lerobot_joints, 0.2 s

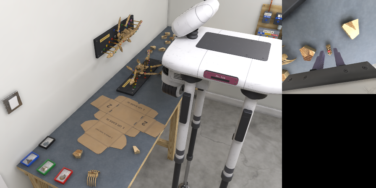R joints 101 88 -91 56 -91 89 -28, 442 -636 39, 0 0 -100, -28 -96 0, 30. Torso joints 666. Base. Camera -120 1069 1062, 37 -71 -60, -89 -46 -1
{"j1.pos": 100.6, "j2.pos": 88.1, "j3.pos": -90.8, "j4.pos": 56.5, "j5.pos": -91.2, "j6.pos": 88.5, "j7.pos": -27.9, "grip.pos": 28, "t1.pos": 665.7, "forward.pos": 0.0, "left.pos": 0.0, "turn_left.pos": 0.0}

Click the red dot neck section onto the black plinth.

{"j1.pos": 100.5, "j2.pos": 86.8, "j3.pos": -91.5, "j4.pos": 56.2, "j5.pos": -91.9, "j6.pos": 87.1, "j7.pos": -28.0, "grip.pos": 28, "t1.pos": 665.7, "forward.pos": 0.0, "left.pos": 0.0, "turn_left.pos": 0.0}
